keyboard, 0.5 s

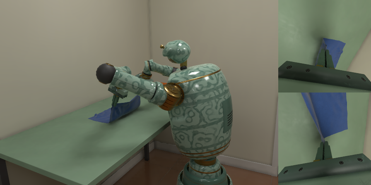R -10 421 1688, -33 92 21, -78 -40 48, 2. L -170 421 1426, -33 92 20, -79 -39 48, 2. Base. Camera 548, -1 24 97, 100 5 0

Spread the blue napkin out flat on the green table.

R> d41 f47 s26 k4 l7 x1 L> d42 f47 s26 k4 l7 x2
